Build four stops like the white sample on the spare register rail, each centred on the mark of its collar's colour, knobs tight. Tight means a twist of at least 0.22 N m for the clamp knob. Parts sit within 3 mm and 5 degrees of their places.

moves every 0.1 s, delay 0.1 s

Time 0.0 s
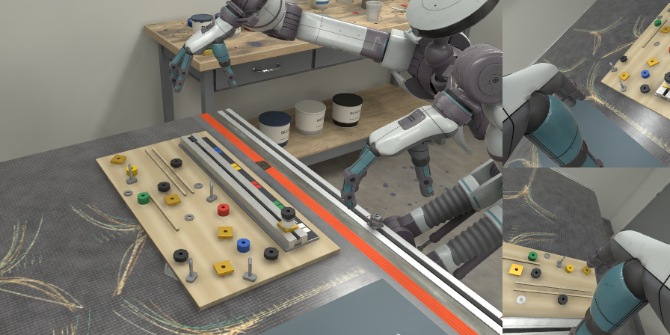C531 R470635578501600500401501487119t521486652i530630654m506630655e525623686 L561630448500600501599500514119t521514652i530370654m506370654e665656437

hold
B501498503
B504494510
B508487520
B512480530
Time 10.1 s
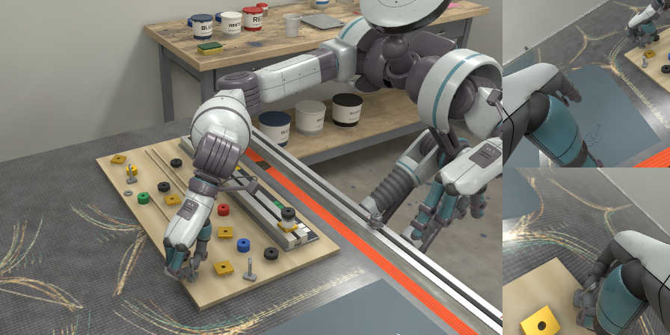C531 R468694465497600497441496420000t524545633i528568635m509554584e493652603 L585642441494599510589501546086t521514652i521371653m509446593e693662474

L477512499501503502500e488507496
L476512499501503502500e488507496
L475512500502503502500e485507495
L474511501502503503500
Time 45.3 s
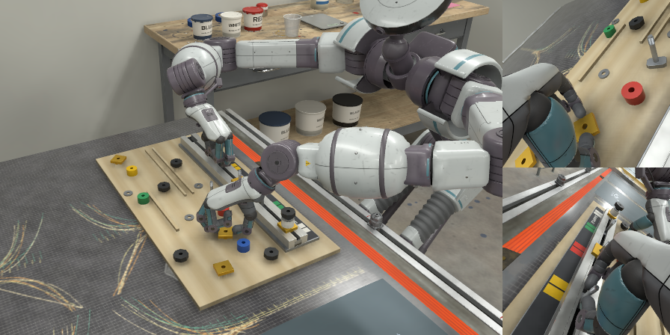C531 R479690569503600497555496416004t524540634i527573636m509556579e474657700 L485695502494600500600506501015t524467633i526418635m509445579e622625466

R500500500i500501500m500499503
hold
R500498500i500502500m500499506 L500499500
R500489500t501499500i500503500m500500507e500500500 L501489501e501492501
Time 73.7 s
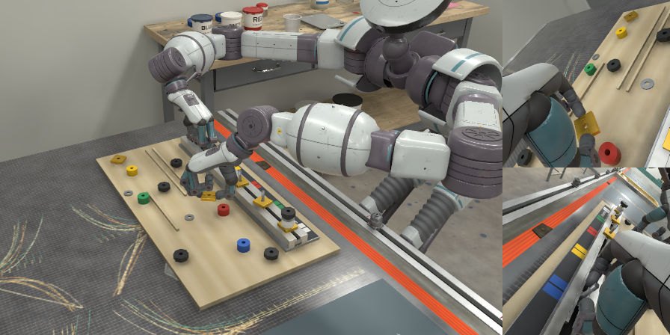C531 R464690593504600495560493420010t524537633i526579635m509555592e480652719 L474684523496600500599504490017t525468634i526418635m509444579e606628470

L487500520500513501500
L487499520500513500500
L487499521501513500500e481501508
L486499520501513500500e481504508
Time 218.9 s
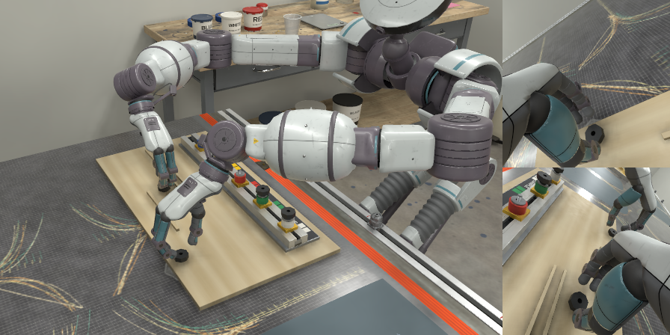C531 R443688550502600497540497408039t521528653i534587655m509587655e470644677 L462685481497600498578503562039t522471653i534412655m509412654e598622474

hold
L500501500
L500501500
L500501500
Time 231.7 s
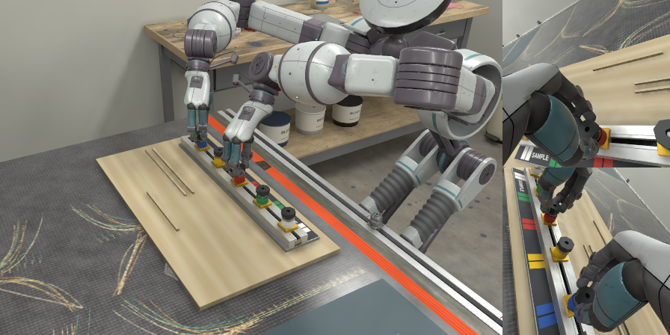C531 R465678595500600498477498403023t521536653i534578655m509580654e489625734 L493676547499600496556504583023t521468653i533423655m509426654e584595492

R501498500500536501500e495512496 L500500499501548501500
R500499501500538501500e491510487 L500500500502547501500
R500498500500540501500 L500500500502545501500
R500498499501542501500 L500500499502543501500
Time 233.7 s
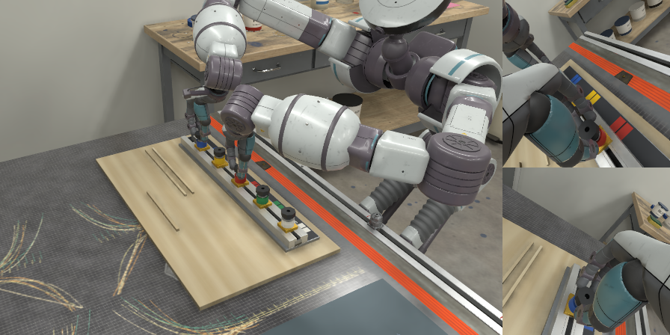C531 R464678594498600504445496584027t520533653i534580655m509581654e481595678 L493676548499600502539503408027t519470653i534422655m509424655e601632472

R502499501500453500500t500497500i500503500m500503500 L501499501500461500500t501503500i500496500m500497500
R501500501500452500500t500494500i500507500m500506500e499518549 L501500501500462501500t502506500i499492500m500491499e525472496
R501500501499453500500t501496500m500506500e495538558 L500500501500464501500t502506500i499492500m500488499
R500501502499453500500i499503500m500502500 L500500501501466501500t501502500m500493500
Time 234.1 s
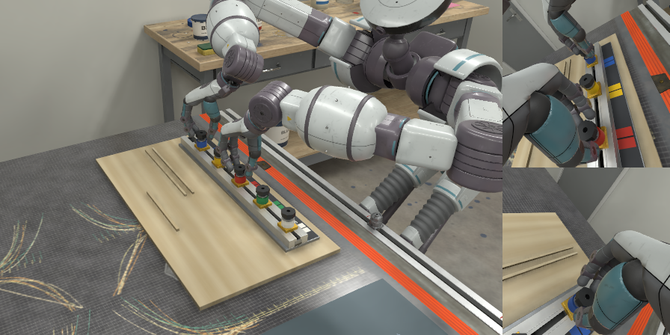C531 R465677594497600503408496538036t520529653i535585655m509586654e482597691 L493676548498600501577502436037t520474653i534416655m509417654e609624470

R499501502499453500500t501501500 L500500501500466501500t501498500i500499499
R500500501499453499500t500501500 L501500500500466501500t500496500m500501500e499494502
R501500501498453499500 L501499500500464501500t500496500e490515500
R500501501498453499500 L500501500500460500500e481517502
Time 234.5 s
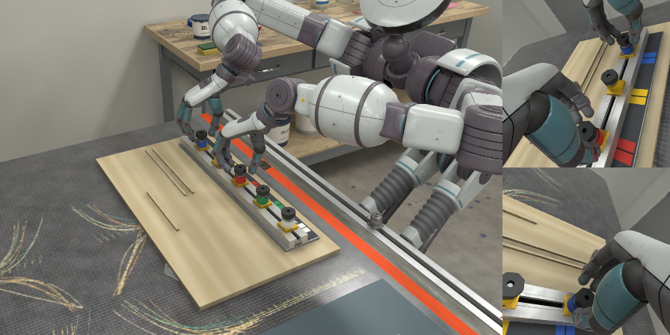C531 R465677595497600502404497472037t521529653i534587655m509587654e483609714 L493676548497600501598503480039t521473653i534414654m509413654e612616471

R499502501498456499500 L499501500499457500500
R498500501498459499500 L498500501498455500500e465485516
R499501502498462498500 L499500501498454500500
R499500501498464498500 L500500500498452500500e452482528
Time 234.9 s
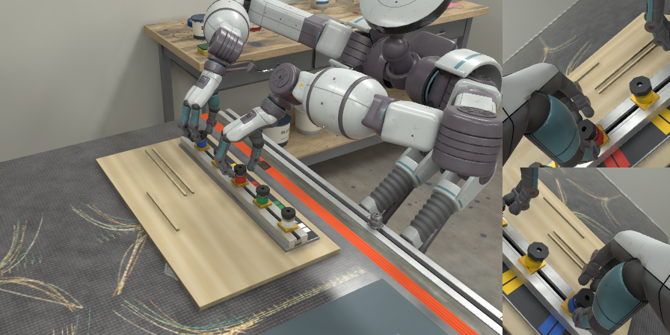C531 R465678594497600499439498421037t521529653i534587655m509587654e488618730 L493676548497600499591503541038t521471653i534414654m509413654e602618473

R499501500499465498500e501519508 L499500500499450499500e450481531
R499501500499464498500 L499500500499450499500
R499501500499464498500 L499500501498450499500e454471541
R499500500499464498500 L500501501498451498500e460457547
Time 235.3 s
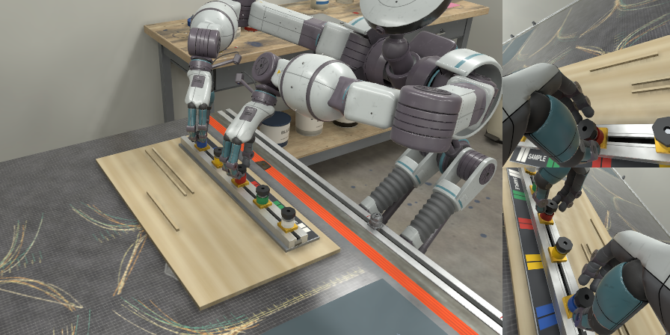C531 R465678595499600498487498401037t521529653i534587655m509587654e489625734 L493677548497600499543502590038t521471653i534414654m509413654e583612484

R500499500499463499500 L499498501498453498500e467451550
R500500500500461499500t500503500i500496500m500498500 L500498500498454499500t500498500i500501500m500502500e472464544
R500501499500460498500t500505500i500494500m500496500 L500498499498456499500t500495500i500503500m500505500e477471540
R499501497501462498500t500505500i500493500m500496500 L499500499499461499500i500503500e482475536
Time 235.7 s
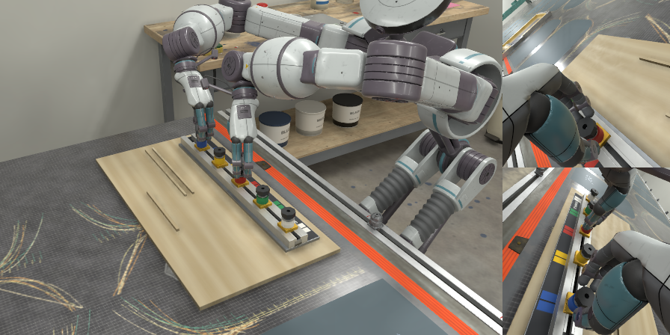C531 R465678595500600497540497408033t521531653i534584655m509586654e485629727 L494676548500600497477503597036t521470653i534414654m509414654e570596502

R500501498501471498500t500505500i500493499m500496500 L499500499500470499500t500496500i500504500m500505500e488479529
R501499499501481499500t500499500i500493499m500496500 L500498500500480499500t500496500i500504500m500505500
R501499500501491499500i500499500m500495501 L501498500500490499500t500501500m501500500
Rt500506498i499498499m500499499 Li500504501m500499500
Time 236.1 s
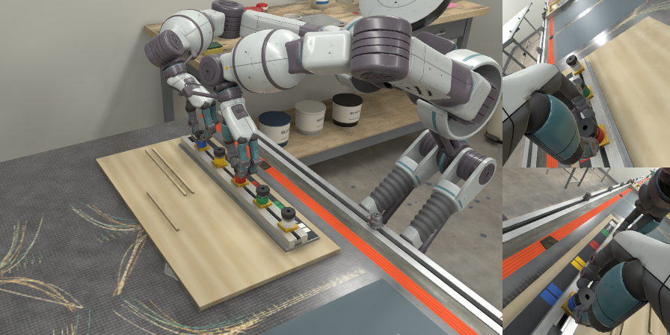C531 R465678595502600497571497429026t522532654i534578655m509581655e480631717 L493676548501600497442503582028t521466654i534419654m509419655e565588513

Rt500514497i499496499m500498498 Lt501494499i500501500m500504499
R500500500t501517496i499493498m500496497 Lt501486497i499502499m499507498
Rt500513497i499494498 Lt501487497
Ri499493498 Lt501488497i499504499
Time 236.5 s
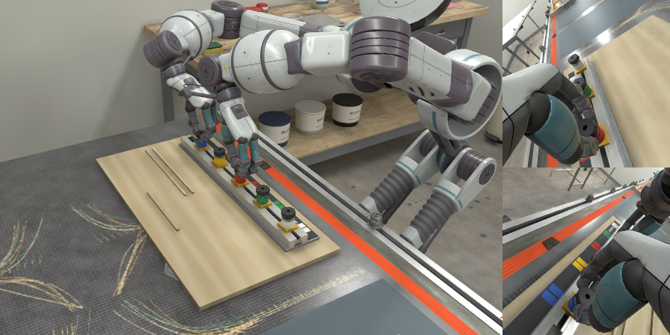C531 R465678595503600498571497430023t522535653i534578655m509581654e479631716 L493676548502600497442504581025t521465653i533419654m509419655e564589513

R500500499t500513497 Lt501488497m500507497
R501500499
Rt501515496i499493498m500494498
Rt501517496i499492498m500493498
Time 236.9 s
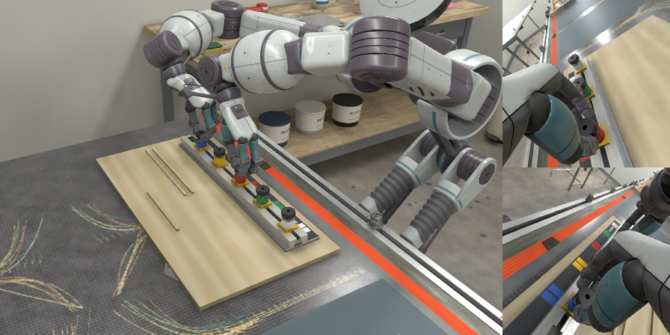C531 R465678595503600498571497430023t522535653i534578655m509581654e479631715 L493676548502600497442504581025t521464653i533419655m509419655e564589513

R500500499t501517495
Ri499491497
R500500500500502500500m499493497 L500500500500503500500
R500500500500512500500 L500500500500513500500
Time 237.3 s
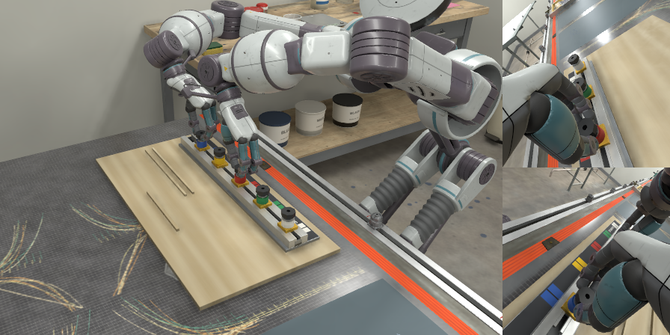C531 R465678594503600498571497430023t522536653i534577654m509581654e479631715 L493676548502600497442504581025t521464653i533419655m509419655e564589513

R501500500500524500500 L500500500500524500500e510493494
R502500500499535500500 L501500501500536500500i500505498
R502500500499541501500e518493534 L501500501500544501500t500485496i499506498m500508497e524491482
R501500500499541501500 L501500501500548501500t500483495i499507498m500509497
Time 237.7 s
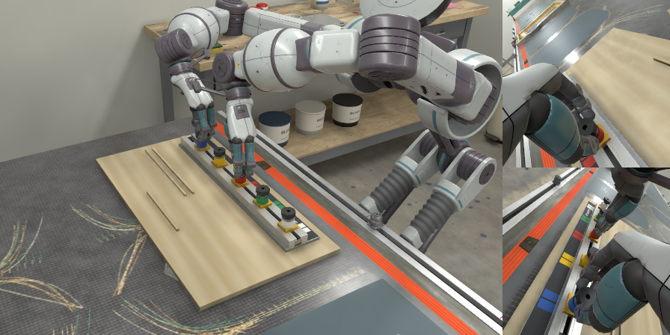C531 R465678594502600498539497408023t521536653i534577654m509581654e482630723 L493677548502600496479504598025t522464653i534420654m509419654e568587511

R501500500499538500500 L501500500500548501500e533515459
R501500500499536500500 L501500500501549501500e535538447
R501500499499536501500 L501500500501550501500t500484496m499509497e539551443
R501500499500536501500 L501500499501550501500
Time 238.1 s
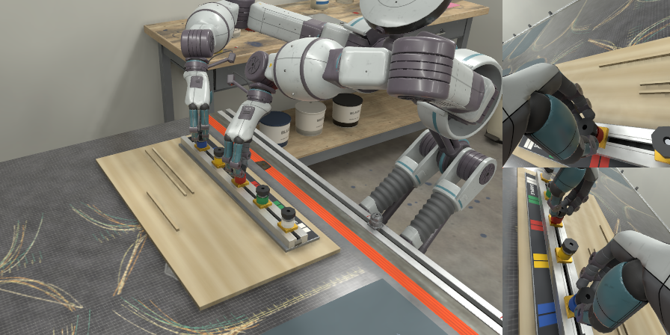C531 R465678594501600498486498401023t521536653i534577654m509581654e488626733 L493677548499600496547504588024t522464653i533419654m509419654e581592496

R501500500500536501500e499503500 L501500499502549501500
R500500500500537501500e493512494 L501500500502548501500
R499500500500539501500t504517496e489512486 L500500499502546501500
R499500499500541501500 L500500499502544501500e539521477
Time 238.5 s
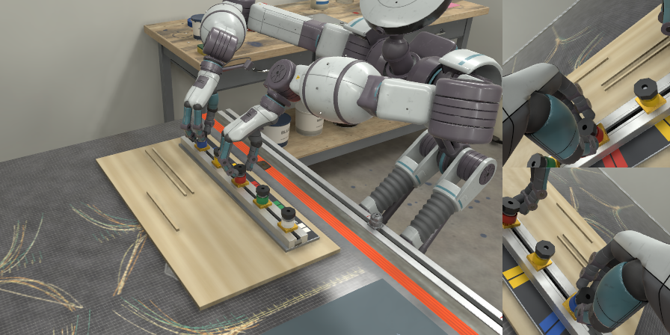C531 R466678594499600498438498422023t521536653i534577654m509581654e488627733 L494677548498600497593503537024t522464653i533420654m509419654e599605479

R500500499501543501500e483494467 L501500499502541501500
R500500499501545501500 L500500499502537501500
R499500499501546501500e480489450 L499500499502535500500
R499500499502547501500e483477444 L499500499502534500500
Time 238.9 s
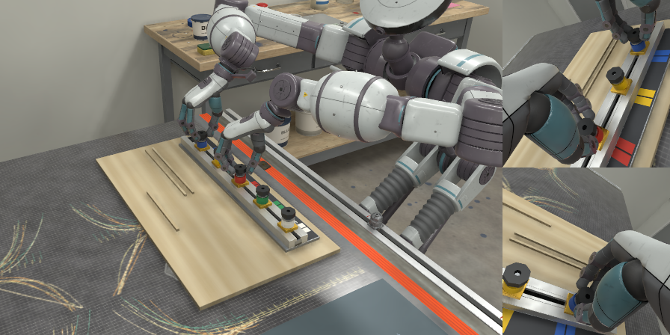C531 R465678594498600498402498481023t522536653i534577654m509581654e480625716 L494677548497600499597503474024t521464653i533420654m509419655e612614471

R499500499502547501500e486476441 L499500499502533500500
R500500499502547501500e491471441 L500500499502533500500
R499500498502546500500e498459444 L499500500502534500500
R499500499503547500500e503455445 L499500500501536499500
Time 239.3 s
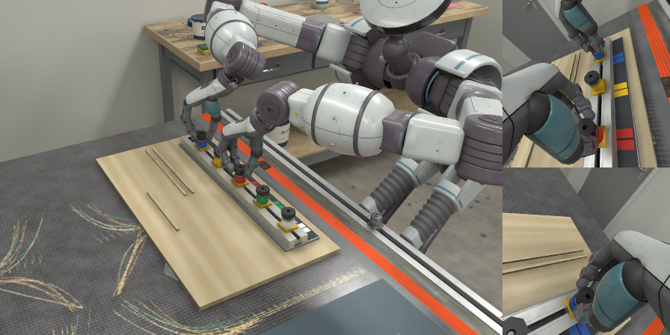C531 R465678594497600500408498539023t522536653i534577654m509581654e477617699 L494677548497600501577503437024t521464653i533420654m509419655e612620470

R499500500503548500500e507457448 L499500500501540499500
R499499500502547500500e508466454 L499500500501541499500
R498499500502542500500e507476464 L498500500501539499500
R499499501502531500500t502510498i499495499m500495499e508479474 L499500501500530499500t500490498i500504499m500506498
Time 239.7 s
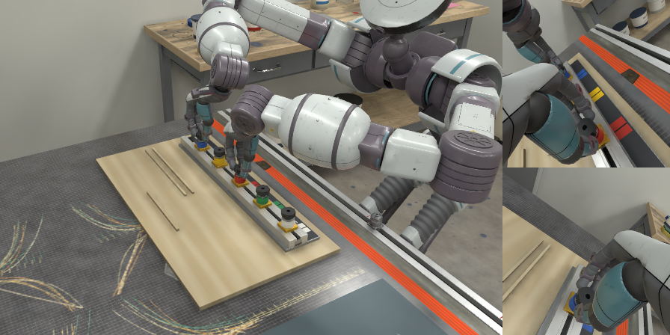C531 R465678594498600503452497588023t522536653i534577654m509581654e479601680 L494677547498600503531504405024t521464653i533420654m509419655e602631471

R500500502501512500500t500502500i500499500m500499500 L499499503500511499500t500498500i500501500m500501500
R501499501501492500500t500499500i500501500m500501500 L500499503499492499500t500501500i500499500m500499500
R502500501501476499500e502496511 L500499502499477499500
R501500501500466500500i500501500m500501500 L500500500500467499500i500499500m500499500
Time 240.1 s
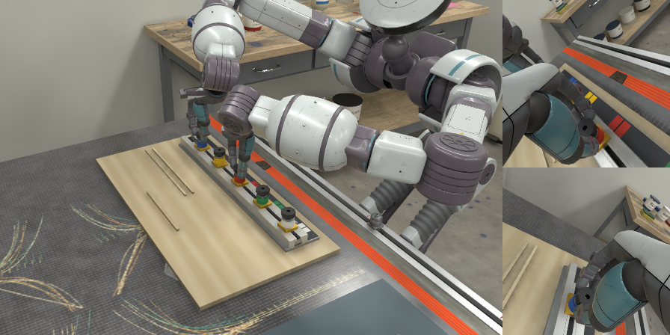C531 R465678594499600504460496591026t521534653i535578655m509582654e481595674 L493676548499600503523503403028t521466654i534419654m509418655e596633473

R501500501499458500500t500499500i500501500m500501500e504496533 L501500499501462500500t500500499i500498500m500499500
R501500501500452500500t500496500i500504500m500504500 L501500500500461501500t500504500i500495500m500496500
R501500501500451500500t499495500i500507500m500506500e498522552 L501499501500462501500t500505500i500494500m500495499e523472496
R501500502499452500500i499506500e495541559 L501499501500465501500i500495500m500497499
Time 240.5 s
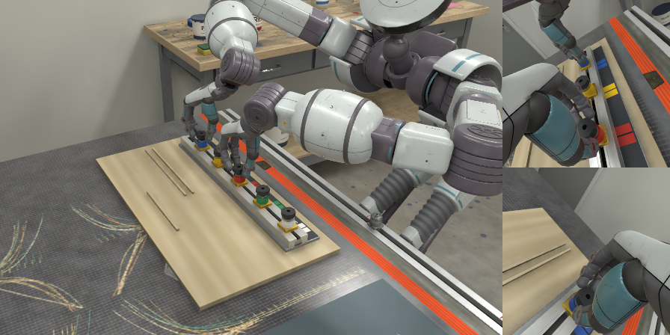C531 R465678594498600503410496543034t522530653i535583655m509586654e482597692 L493677548498600502574503433035t521469653i534414654m509414655e609623470

R499501503498453500500t500499500m500502500 L500500500500466501500i500499500m500499500
R499500502498453500500m500499500 L500501500500466500500i500501500
R500499501499453500500e513523558 L501500501500465500500e497497502
R500499501499454500500 L501500501499464501500e487518500
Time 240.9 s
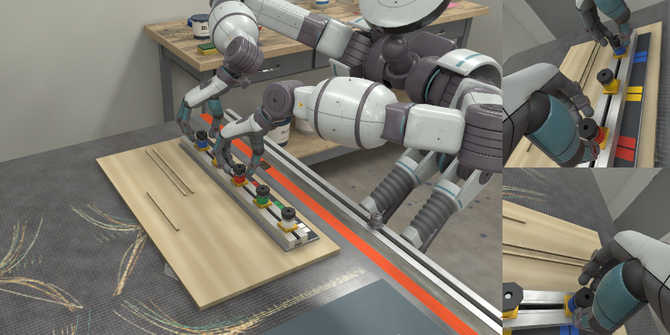C531 R465678594497600502401498485037t522529653i534586655m509588654e482608710 L493677548498600501595503470038t521471653i534413654m509413655e612615471

R500500500498455500500 L500501499499461501500
R499500501498457499500 L499501499499458500500
R498501502498460499500e512519531 L499500501499456500500
R498500502498462499500 L499499501498454500500
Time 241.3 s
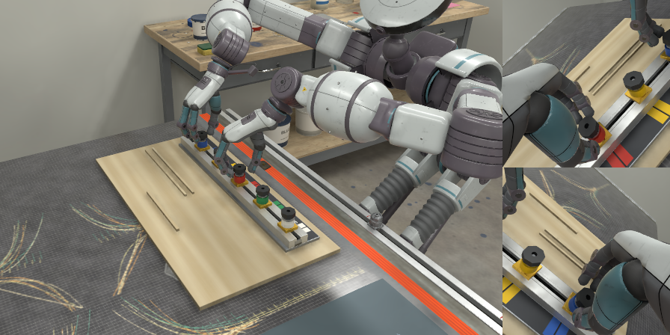C531 R465678594498600500429498429037t522529653i534586655m509587654e487616728 L494677547497600500596503527038t521471653i534413654m509413655e606618472

R499500501498463499500 L499499500498451500500e451483528
R499500500498464499500e500521508 L499500500498450499500e448483533
R498500500499465499500 L499500501498451499500e449484536
R498501501499466499500 L499500501498452499500e456469541
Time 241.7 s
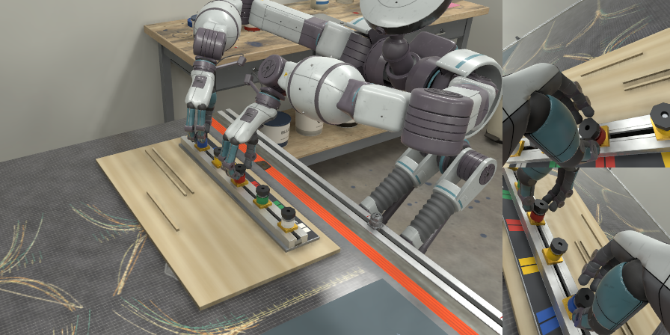C531 R465678594498600498475497403037t522529653i534586655m509587654e489623734 L494677548497600498557503582038t521471653i534413654m509413655e588612482

R499500500500465498500 L499500500498453498500e463457545
R500500500500463498500 L500498500498453498500e468461544
R500500499500461499500t500503500i500498500m500499501 L500498500498454499500t500498500i500502500m500503500e472468542
R499501499500460499500t500506500i500495500m500496501 L500500499499456499500t500495500i500504500m500505500e478468541
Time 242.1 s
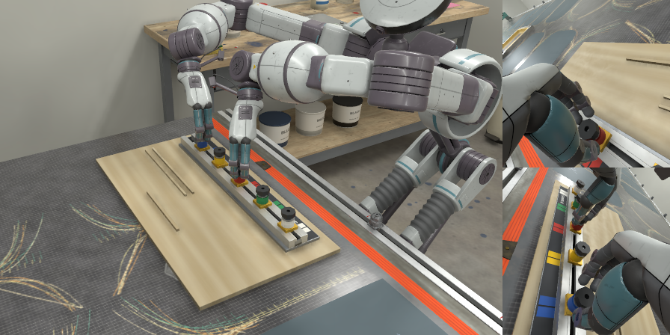C531 R465678595501600497526497404037t522529653i534586655m509587654e486627729 L494677548499600497493503600037t521471653i534413654m509413655e573599498

R499500499500462499500i500495500m500495500 L499499499499461499500i500504500m500505500e482477534
R500500499500470499500t500505500i500495500m500494500 L500499499499470499500t501501500i500504500m500505500e487484526
R500500499501480499500t499500500i500495500m500494500 L500499499499480499500i500504500m500505500e492487519
Rt499501500i500499500m500499500e495503488 L500498499500490499500i500504500m500505500
